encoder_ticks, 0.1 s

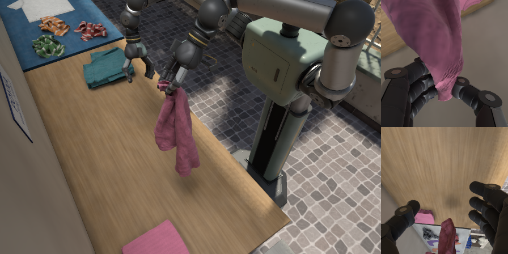R joints 137 62 -124 100 -74 33 -52, 538 -336 1150, 15 35 -92, -99 -1 -17, 69, tips 0 -44 145, 23 42 147, 0 43 147, -23 42 147. L joints 154 11 -113 93 -71 23 52, 583 26 1377, 64 1 -77, 37 87 32, 2, tips 0 8 143, 23 -12 147, 0 -11 146, -23 -12 147. Torso joints 760. Base. Camera 842 546 1898, -34 -54 -77, -84 55 -1
3610,2754,632,3186,1208,2422,1460,69,0,-44,145,23,42,147,0,43,147,-23,42,147,3802,2170,763,3104,1235,2306,2634,2,0,8,143,23,-12,147,0,-11,146,-23,-12,147,760,0,0,2048

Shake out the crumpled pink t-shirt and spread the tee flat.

3611,2755,632,3183,1206,2422,1456,70,0,-44,145,23,43,147,0,42,146,-23,43,147,3804,2167,764,3100,1235,2306,2631,0,0,-3,137,23,-11,146,0,3,139,-23,-12,147,760,0,0,2048
